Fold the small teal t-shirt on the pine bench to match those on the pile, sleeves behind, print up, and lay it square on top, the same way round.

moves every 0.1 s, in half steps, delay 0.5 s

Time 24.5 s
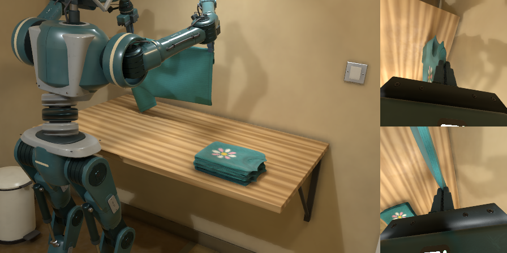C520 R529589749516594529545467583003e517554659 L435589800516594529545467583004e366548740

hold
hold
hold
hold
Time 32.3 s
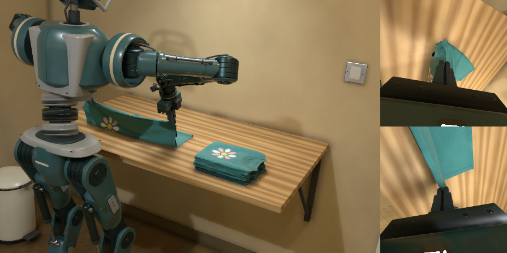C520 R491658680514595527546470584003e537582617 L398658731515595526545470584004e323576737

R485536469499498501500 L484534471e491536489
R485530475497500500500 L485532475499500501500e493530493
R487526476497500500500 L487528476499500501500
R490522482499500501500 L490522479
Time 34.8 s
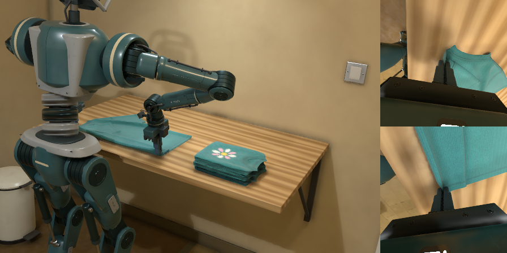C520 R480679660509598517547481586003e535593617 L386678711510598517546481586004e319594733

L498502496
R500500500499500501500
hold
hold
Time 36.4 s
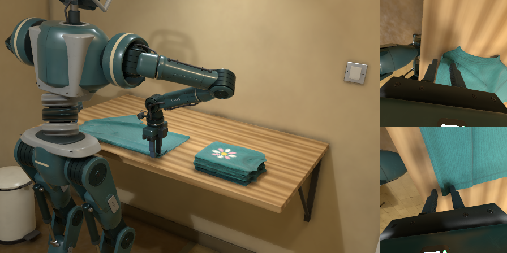C520 R477679655502600505548494588036e535592618 L383679705503600504548495588036e319593733

R500476500 L500476500
R500468500 L500470500
R500460500 L500464500
R500460503 L500470500
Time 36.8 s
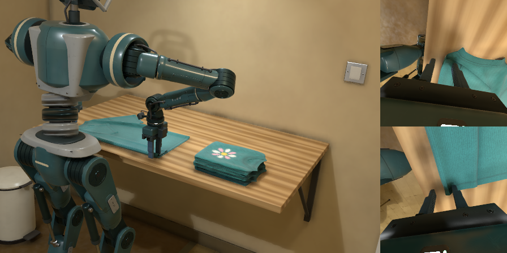C520 R477679653500600501548499588039e535592618 L382679704501600500548500588040e319593734

R499474501497500500500 L501484501
hold
R500500500
hold
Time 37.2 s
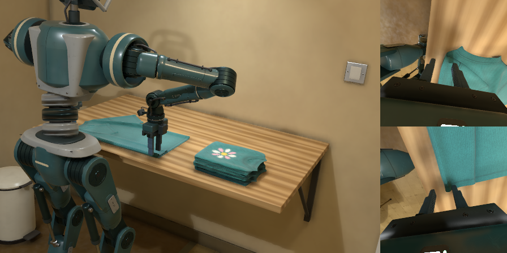C520 R477675653500600501548499588039e536590617 L382674704501600500548499588040e318591733

hold
hold
R504496507 L509498508
R509494517 L517494519
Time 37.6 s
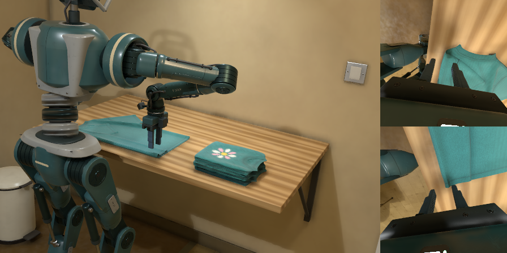C520 R477669654500600500548500588039e536587616 L382670704501600500548500588040e317589733

R515492528e502488510 L530490535499500501500
R519492538e500484514 L541490544e534484525
R525490546e500486517 L551488554
R529490553e500488517 L556488560500500500497
R529492556503500500500e498486523 L559490565
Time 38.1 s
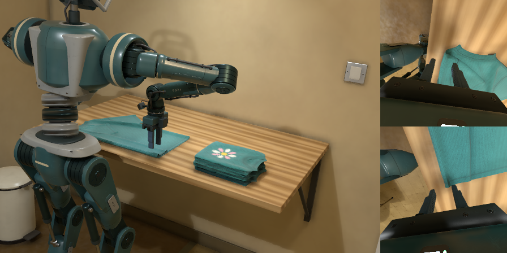C520 R477669654500600500548500588039e536587616 L382670705501600500548500588040e317589733

R530494559 L562492568
R531496557 L562494568
R531498557500500500497 L562498568500498500500
R531500557500500500497 L562500568
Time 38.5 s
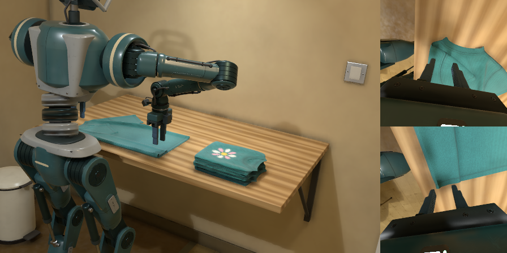C520 R482667663500600500548500588039e536584620 L392668715500600500548501588040e326586739

R531502557 L561502567500500500500
R531506557 L561506567
R529508556 L561508567
R529510556 L561510567
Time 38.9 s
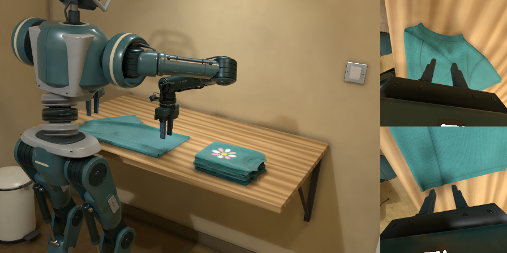C520 R487666674500600501548499588039e536582623 L403667728500600499548501588037e334585742

R529512556e491500536 L562512565
R531514557 L561516564
R529516556 L558518564
R525516549 L552518558
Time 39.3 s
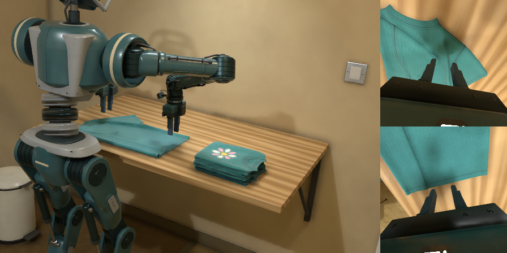C520 R494667686500600500548499588036e535582630 L416667742499600499547501588037e346586744

R522514541 L545516549
R518510531 L533512537
R510508521 L523510525
R506504511 L510506513
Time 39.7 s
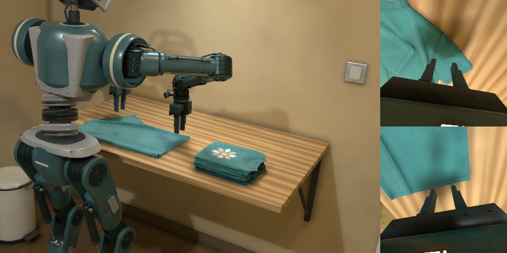C520 R501670700500600500548499588036e532583639 L431670757499600499548501588037e364590745

L504502504
R500500500
L500500500
hold
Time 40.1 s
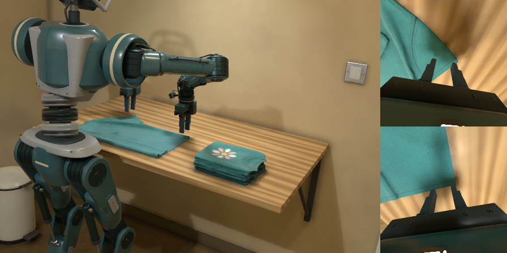C520 R505673707501600500548499588036e530585644 L440674767499600499547501588037e374593743

hold
R500508500499500501500 L500506500
R499518501 L500514500
R496524502 L500520500
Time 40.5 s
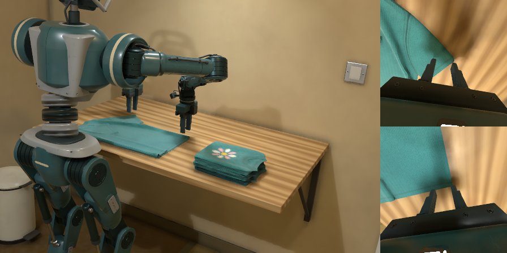C520 R506673708501600501548499588036e530586644 L441674768500600500548501588037e375594743

R497524500 L500522500
R499524499 L500520500
R499520501 L500516500
R499512501 L500510500
R500504500499500501500
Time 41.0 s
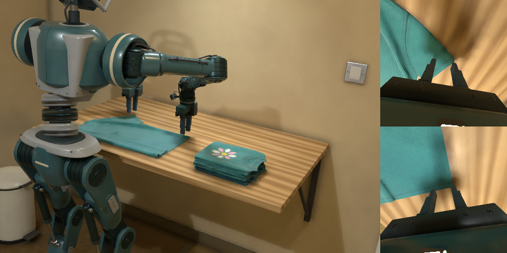C520 R505675708500600500548500588036e530587645 L441675768500600500548500588037e375594742

hold
R500500500
hold
R500504500 L500502500
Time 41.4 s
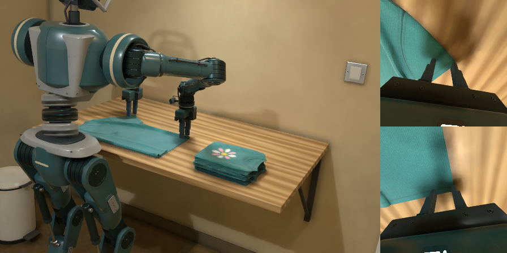C520 R505680709500600500548500588036e529589646 L441679768500600500548501588037e376597742

R500506500 L500504500
R500506500 L500508500
R500506500 L500508500
R500506500 L500508500
